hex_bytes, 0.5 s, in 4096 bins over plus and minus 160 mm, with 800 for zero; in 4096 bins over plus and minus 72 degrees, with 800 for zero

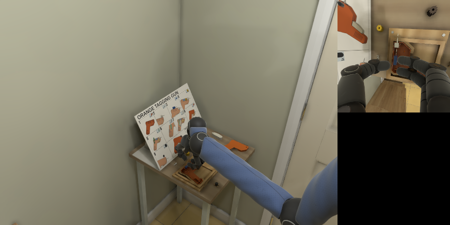R 84 997 1059, -11 97 22, 78 22 -59, 15, tips 0 -20 159, 15 18 160, -15 18 160. Base. Camera 1056, 0 56 83, 100 1 0

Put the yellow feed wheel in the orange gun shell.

8008008008008008009D780067F8F38009898EC80097D8F3800800800
